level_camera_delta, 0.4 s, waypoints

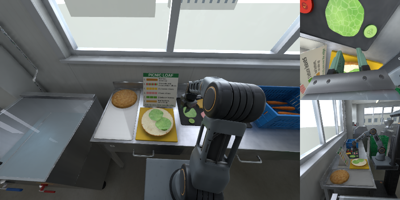R 251 556 456, 0 100 0, 45 1 -89, 35. Base. Camera 648, 0 72 70, 100 0 0

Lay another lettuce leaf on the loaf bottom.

R612501507500473499500
